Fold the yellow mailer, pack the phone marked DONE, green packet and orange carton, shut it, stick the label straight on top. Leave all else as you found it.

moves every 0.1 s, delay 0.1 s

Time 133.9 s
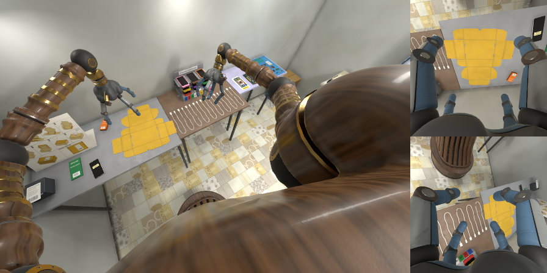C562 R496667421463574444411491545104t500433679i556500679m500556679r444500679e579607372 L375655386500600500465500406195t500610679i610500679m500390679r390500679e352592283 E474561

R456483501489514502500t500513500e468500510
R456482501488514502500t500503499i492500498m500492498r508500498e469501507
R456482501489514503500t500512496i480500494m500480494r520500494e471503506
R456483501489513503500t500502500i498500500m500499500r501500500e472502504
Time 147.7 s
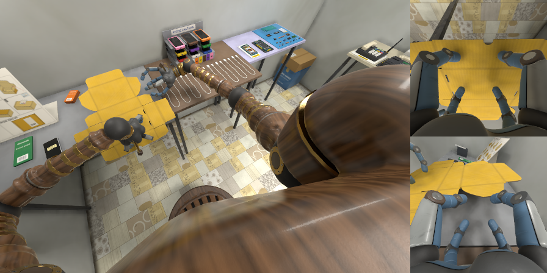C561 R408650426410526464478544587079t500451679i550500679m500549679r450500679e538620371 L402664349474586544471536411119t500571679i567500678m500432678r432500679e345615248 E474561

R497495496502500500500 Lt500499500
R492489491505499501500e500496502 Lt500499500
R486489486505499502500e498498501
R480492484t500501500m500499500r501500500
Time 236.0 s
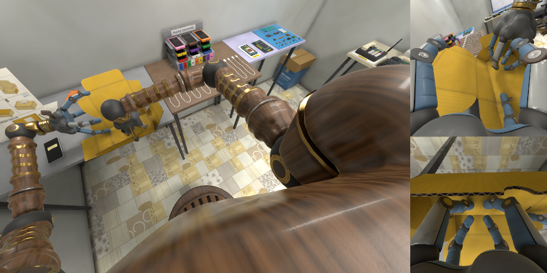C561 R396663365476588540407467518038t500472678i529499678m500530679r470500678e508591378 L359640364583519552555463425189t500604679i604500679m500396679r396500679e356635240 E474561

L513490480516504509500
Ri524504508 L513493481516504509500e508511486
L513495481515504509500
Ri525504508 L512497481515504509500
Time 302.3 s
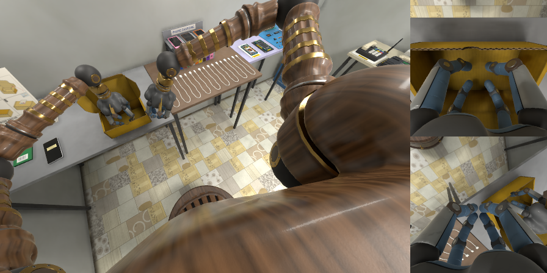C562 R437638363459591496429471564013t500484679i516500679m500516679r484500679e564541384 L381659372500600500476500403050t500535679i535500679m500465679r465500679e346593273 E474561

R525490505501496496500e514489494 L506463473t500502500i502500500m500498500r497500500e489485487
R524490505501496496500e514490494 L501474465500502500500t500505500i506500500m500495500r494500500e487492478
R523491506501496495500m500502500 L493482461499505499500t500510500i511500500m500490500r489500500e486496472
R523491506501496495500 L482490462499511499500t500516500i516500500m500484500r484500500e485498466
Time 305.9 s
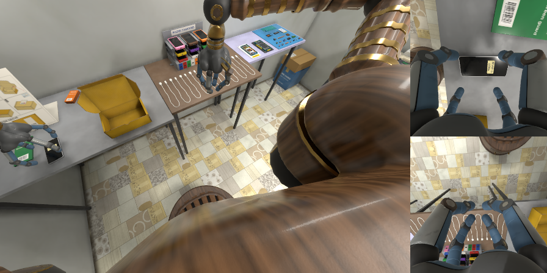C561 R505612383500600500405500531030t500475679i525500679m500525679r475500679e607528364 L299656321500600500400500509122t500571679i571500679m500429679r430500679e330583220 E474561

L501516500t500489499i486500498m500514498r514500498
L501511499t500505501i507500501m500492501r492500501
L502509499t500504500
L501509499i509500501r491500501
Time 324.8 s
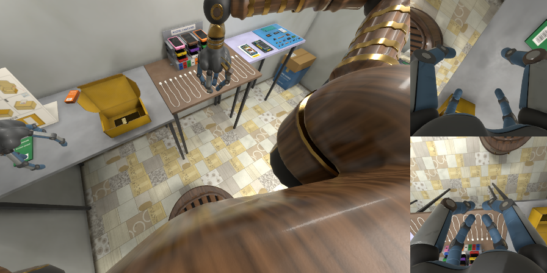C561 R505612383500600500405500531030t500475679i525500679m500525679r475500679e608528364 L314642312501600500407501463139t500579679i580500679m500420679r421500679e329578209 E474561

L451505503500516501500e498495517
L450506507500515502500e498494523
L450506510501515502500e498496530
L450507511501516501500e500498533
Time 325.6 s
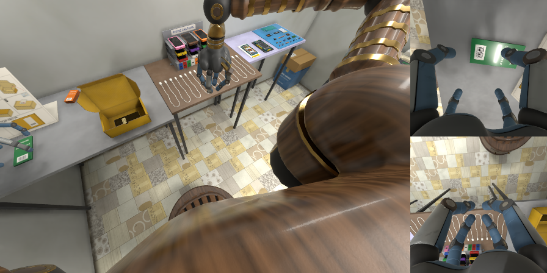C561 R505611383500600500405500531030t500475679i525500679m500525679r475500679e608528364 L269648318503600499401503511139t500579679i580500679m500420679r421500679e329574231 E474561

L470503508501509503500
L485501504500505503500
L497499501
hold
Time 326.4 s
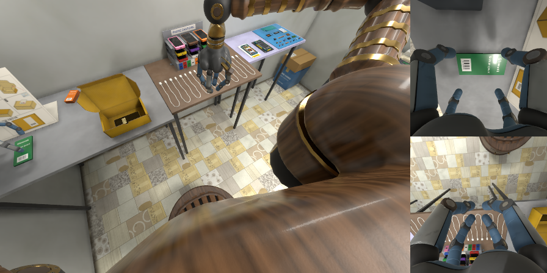C561 R506611383500600500405500531030t500475679i525500679m500525679r475500679e608528363 L258650320500600500402500522139t500579679i580500679m500420679r421500679e331574245 E474561

hold
hold
L502498499
hold
Lt500499500
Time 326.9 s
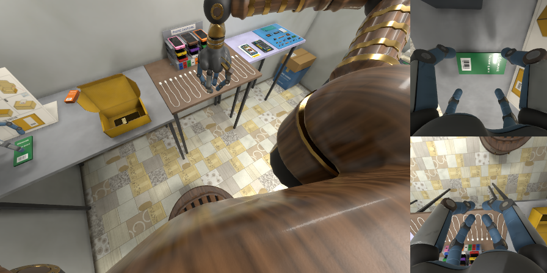C561 R506611383500600500405500531030t500475679i525500679m500525679r475500679e608528363 L259650321500600500402500522139t500579679i580500679m500420679r421500679e331574245 E474561

L502506500t500495500i495500500m500505500r504500500
L502518500
L502524500t500500499i499500500m500501500r501500500
L502523499t500496500i493500500m500506500r507500500
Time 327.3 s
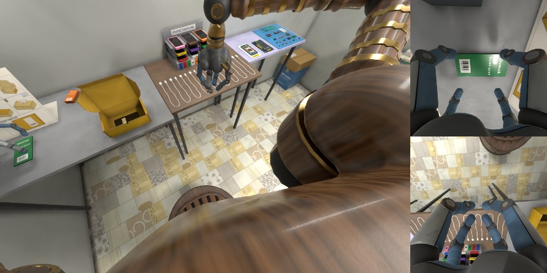C561 R505611383500600500405500531030t500475679i525500679m500525679r475500679e608528363 L259655321500600500402500522132t500575679i576500679m500424679r424500679e331576245 E474561

L502518499t500499500i499500500m500501500r502500500
L502513499t500495500i494500500m500506500r506500500
L502510499t500501500i501500500m500499500r499500500e503503507
L502509500t500501500
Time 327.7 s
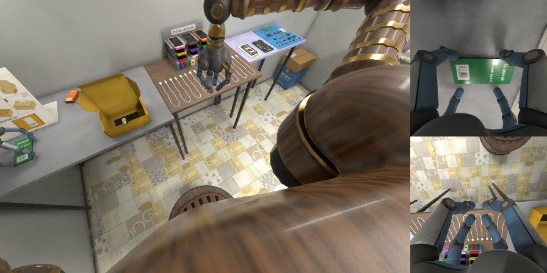C561 R506611383500600500405500531030t500475679i525500679m500525679r475500679e608528363 L259663321500600500402500522126t500573679i573500679m500427679r428500679e333581247 E474561

L502506500
Lr498500500
Li501500500
Li502500500r497500500
Lt500499500i500499500m501500500r500499500
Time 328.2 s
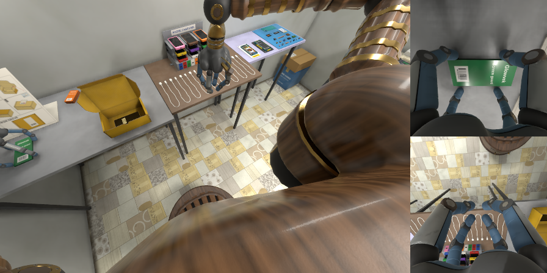C561 R505612383500600500405500531030t500475679i525500679m500525679r475500679e608528364 L259665321500600500402500522128t500574679i573500679m500427679r427500679e333582247 E474561

Lt500494500i494500500m500506500r506500500
Lt500488500i488500500m500512500r512500500
Lt500488500
Lt500488500i488500500m500512500r512500500
Lt500499500i499500500m500501500r502500500
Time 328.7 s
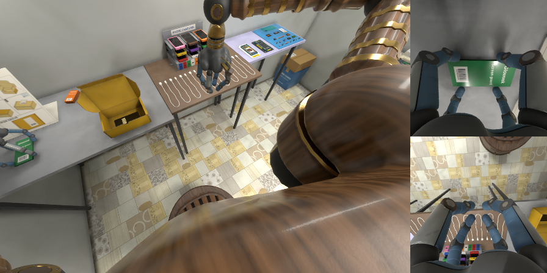C561 R505612383500600500405500531030t500475679i525500679m500525679r475500679e607528364 L259665321500600500402500522112t500565679i566500679m500434679r433500679e333582248 E474561

Lt500497499i495499499m501505499r506500499
Lt500496499i494499499m501507499r508501499
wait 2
L511501488
L521501477500501500500
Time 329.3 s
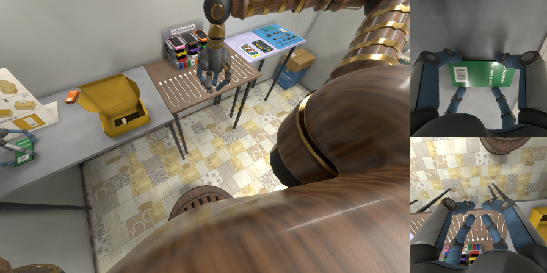C561 R505612383500600500405500531030t500475679i525500679m500525679r475500679e607528363 L260665321500600500402500522109t500564679i564501678m499436679r435500679e333582247 E474561

L527501470t500495499
L529501470500501500500e496505452
L530501470e498503456
L530501470500501499500e500505460
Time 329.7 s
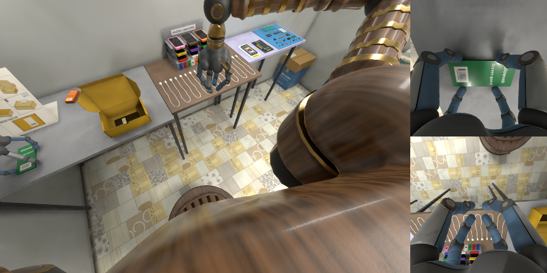C561 R506611383500600500405500531030t500475679i525500679m500525679r475500679e608528364 L271665309499600500403499523107t500564679i564501678m499437678r435500679e330584225 E474561

L530501470i495497500r506502500e502505462
L530501471499501499500
L525501475
L517501482
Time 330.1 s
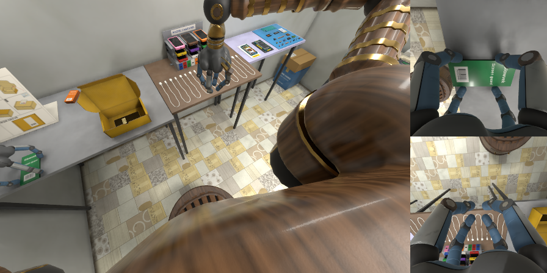C561 R505612383500600500405500531030t500475679i525500679m500525679r475500679e608528364 L284665297499600500403499524107t500563679i563501679m498437678r435500679e331585206 E474561

L513501487m503504499r506503499
L512501488
L509501491
L505501495500500499500
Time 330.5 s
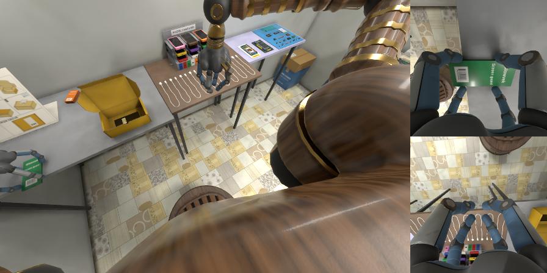C561 R505612384500600500405500531030t500475679i525500679m500525679r475500679e607528364 L289665292499600500403499524107t500564679i563501679m499437678r435500679e333586198 E474561

L502501498
Li496496499m504504500r506503499
Li496497499
Lt500498500i498499500m502502500r502501500
L502500498500501499500t500501500i500500501m499500500r499500500
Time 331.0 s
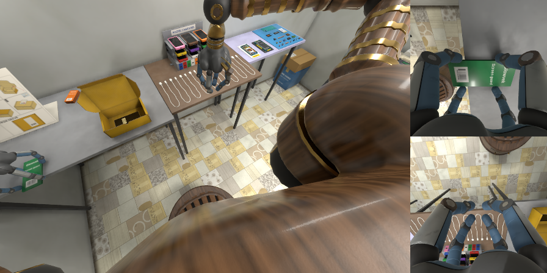C561 R505612384500600500405500531030t500475679i525500679m500525679r475500679e607528364 L289665292500600500403500524107t500563678i564501678m499437678r435500678e333587197 E474561

Li501500500m500499500
L502501498500501500500t500502500i502500500m500498500r498500500
L502502498502501501500t500502500i503499500m501497500r498500500
L502504497504501502500t500504500i505499500m501495500r496500500
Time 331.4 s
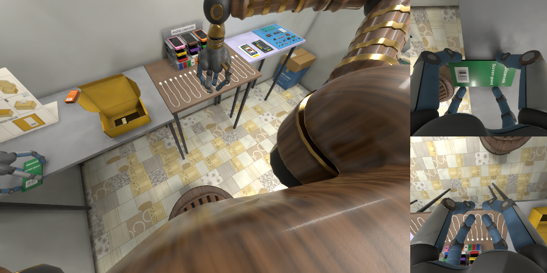C561 R505612384500600500405500531030t500475679i525500679m500525679r475500679e607528364 L289665291499600501403499526111t500566679i565502679m498435678r433500679e333587196 E474561

L502505497505501503500t500509500i510499500m502490500r491500500
L502505498505500503500t500510500i508499500m502490500r490500500e505506487
L501504499504500502500t500506500i505499500m501494500r489500501
L501503500t500501500i501499500m501499500r490500501
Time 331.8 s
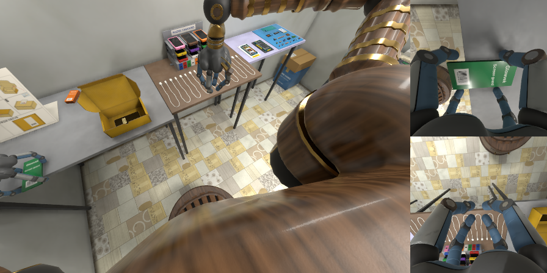C561 R505611384500600500405500531030t500475679i525500679m500525679r475500679e607528364 L289667291496599509404493526129t500575679i573501679m499426678r429500678e335590190 E474561

Lt500498500r492500501
Lr494499501
Li499500500m500502501r497499501
Lt500493500i493500500m500507500r507500500
Lt500488500i488500500m500512500r512500500
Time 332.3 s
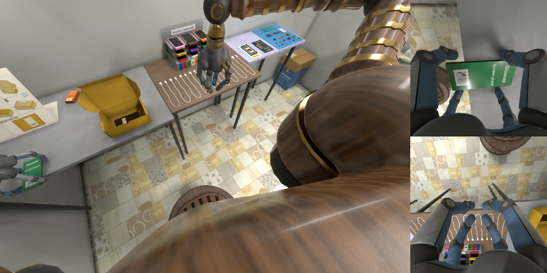C561 R505612384500600500405500531030t500475679i525500679m500525679r475500679e607528364 L289667291495599511404493526128t500575679i573500679m500427679r422500679e336590189 E474561

Lt500488500i488500500m500512500
Lt500488500i488500500m500512500r512500500
Lt500493500i502499500m501498500r512500500
Lt500502500r512500500
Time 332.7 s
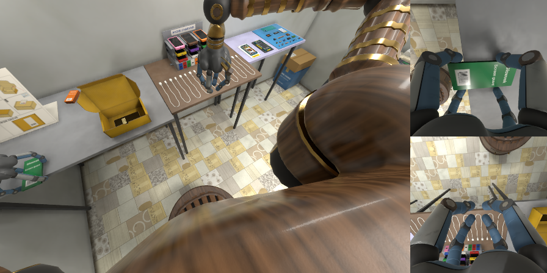C561 R505612384500600500405500531030t500475679i525500679m500525679r475500679e607528364 L289667291495599511404492526110t500565679i563502679m498435679r431500679e336590189 E474561

Lt500498500i496498499m502504499r502500500
Lt500495499i488499498m501512498r505500499
Li486499498
Lt500494499i489499498m501510499r506499499
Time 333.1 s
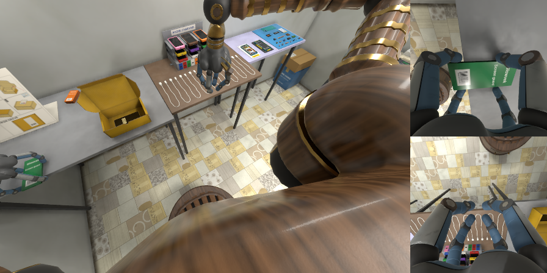C561 R505612384500600500405500531030t500475679i525500679m500525679r475500679e607528364 L289667291495599511404492526109t500565679i563502679m498436678r432500678e336590189 E474561

Li492497499r507500500
Lm504507500
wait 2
L501501499495500498500
L500499499492500496500
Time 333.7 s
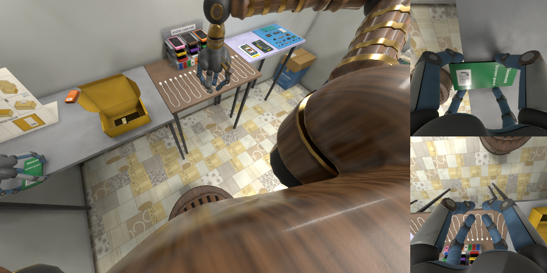C561 R505611384500600500405500531030t500475679i525500679m500525679r475500679e607528364 L289667291495599511404492526108t500564678i562503678m497437679r432500678e336590189 E474561

L500498500490500495500
L500498500490500496500
L501498500490500496500
L501497500490500495500i492496499m504508499r507502500
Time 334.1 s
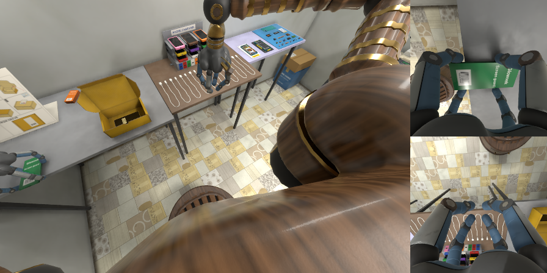C561 R505612384500600500405500531030t500475679i525500679m500525679r475500679e607528364 L289665291501600500404500526107t500563678i562503679m497437679r432499678e333586197 E474561

L500496500490500495500
L500495500490500495500
L501496500492500497500
Li493494499m505508499r506504500
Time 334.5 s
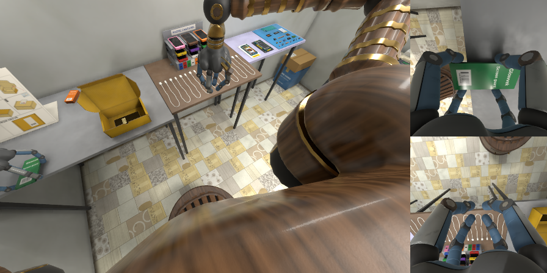C561 R505611384500600500405500531030t500475679i525500679m500525679r475500679e607528364 L289664291508599489404511525106t500563678i561503679m497437679r433498678e331583207 E474561

hold
hold
Lt500495500i490494498m506510498r508505499
Lt500491499i484494497m506516497r514505498
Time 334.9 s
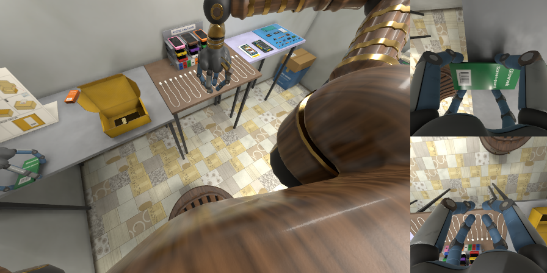C561 R505611383500600500405500531030t500475679i525500679m500525679r475500679e608528364 L289663292509599486404512525106t500563678i561503679m497437679r433498679e330583209 E474561

Lt500489498i481494496m506519496r517505497
Lt500489498i481493496m506519496
hold
Lr516506498
L501498499
L501492499499499500500
L501483499500497500500e498489502
L502474500500492501500
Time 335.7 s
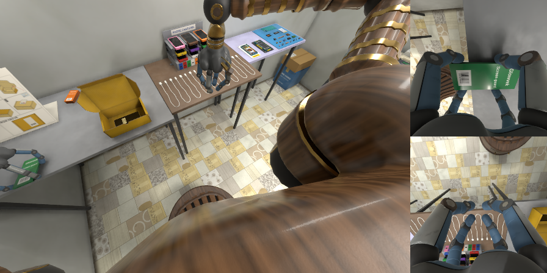C561 R505611383500600500405500531030t500475679i525500679m500525679r475500679e608528364 L289662291509598485404512524104t500562678i560503679m497438678r434499678e330582209 E474561

L504469501500487501500i482492496m507518496r516507497
L513473508501484502500
L524480514501483502500
L535487521500482502500e499499508
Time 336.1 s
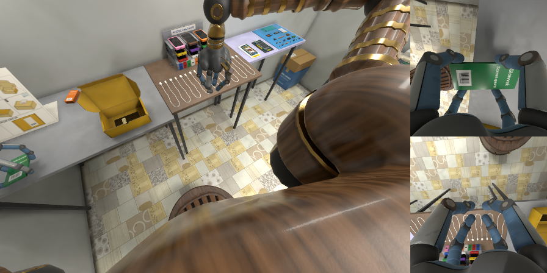C561 R505611383500600500405500531030t500475679i525500679m500525679r475500679e608528364 L291651293509599488401510507104t500562678i560503679m497438678r434499678e330577207 E474561

L542492526500482501500e499501512
L545494528501482501500i482491496m508518496r516508497e499504514
L546495528501482502500e499504516
L546495527501482502500
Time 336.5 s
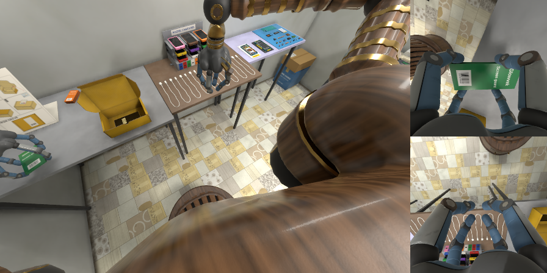C561 R505612383500600500405500531030t500475679i525500679m500525679r475500679e608528364 L308647304509599491402507479104t500562678i560503679m497438678r434499678e329577210 E474561

L545494527501482501500
L545495528501482501500e500505524
L544495528501482501500e500502526
L545495527501482501500i482490495m509517496r516509497e501503528
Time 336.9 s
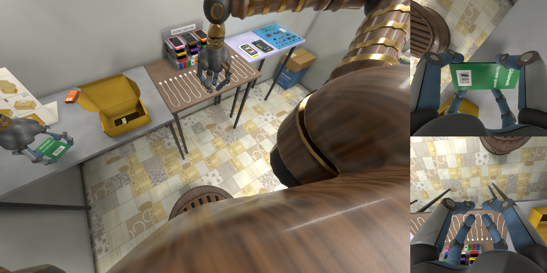C561 R505611383500600500405500531030t500475679i525500679m500525679r475500679e608528364 L328645317507600494412503453104t500562678i560503679m497439678r434499678e329579217 E474561

L545495527501482502500e502505530
L545495527501482502500e503504533
L544495527501483501500e504503535
L544496528501484501500e505502536
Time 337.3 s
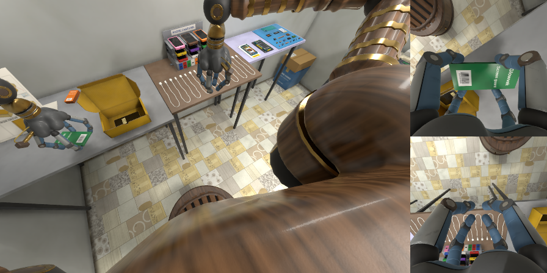C561 R505612383500600500405500531030t500475679i525500679m500525679r475500679e607528364 L347643330505600497429501430104t500562678i560503678m497439678r434499678e329580229 E474561

L544497528501484501500i483489496e507502539
L544497528501484501500e509502541
L544498529501485501500e511502542
L544500530501487502500e514502545
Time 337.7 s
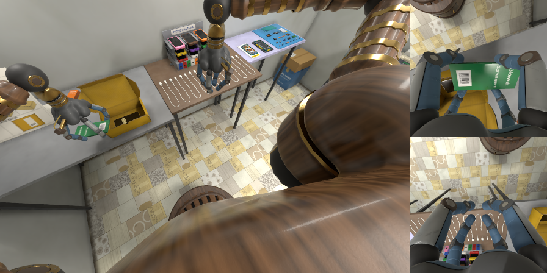C561 R505611383500600500405500531030t500475679i525500679m500525679r475500679e607528363 L367641343503600498448500414104t500562678i560502678m497438678r434499678e332580245 E474561

L542500530501487502500e516503544
L539501530501488501500e518502543
L533502532501490501500t500489498m510517497r515510497e519501541
L516505535501493500500e519502537
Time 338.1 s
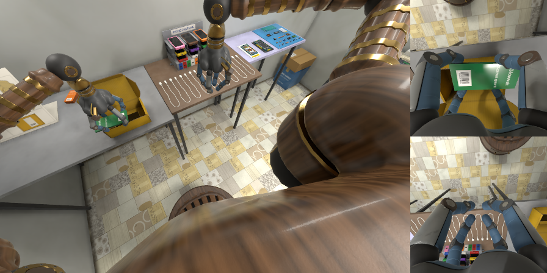C561 R505612383500600500405500531030t500475679i525500679m500525679r475500679e607528363 L385642357501600499467499406104t500562678i560502678m497438678r434499678e338581265 E474561

L500507535501496500500e516503528
L495505522501498500500e510500517
Le503500505
hold
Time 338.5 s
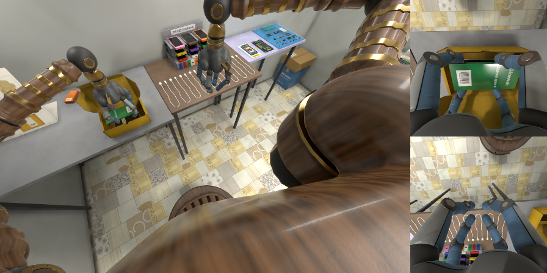C562 R505612383500600500405500531030t500475679i525500679m500525679r475500679e607528363 L388645371500600499475499403104t500562678i560502678m497438678r434500678e345581277 E474561

hold
hold
Li483489496m511518496
hold
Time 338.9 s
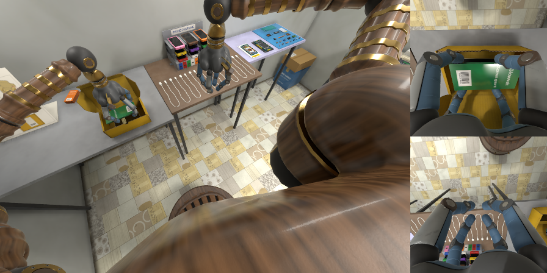C561 R505611383500600500405500531030t500475679i525500679m500525679r475500679e607528363 L388645371500600500474500403104t500562678i560502678m497438678r434500678e344580277 E474561

L498500498
hold
L499499498
hold
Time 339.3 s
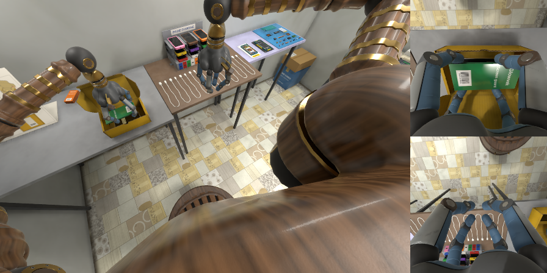C561 R505611383500600500405500531030t500475679i525500679m500525679r475500679e607528363 L387645371500600500474500403104t500562678i560502678m497438678r434500678e344581276 E474561

hold
L496512506
L493524511
L494528509
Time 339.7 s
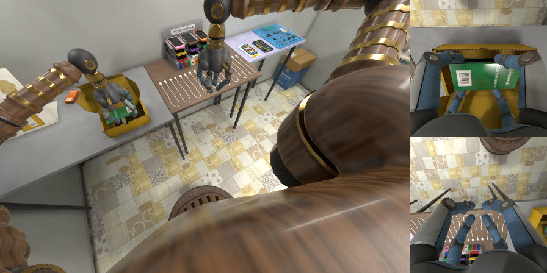C561 R505611383500600500405500531030t500475679i525500679m500525679r475500679e607528363 L386649373500600500474500403104t500562678i560502678m497438678r434500678e344582277 E474561

L497525504
L499521501e504510502
L499517500e503506502
L499513500
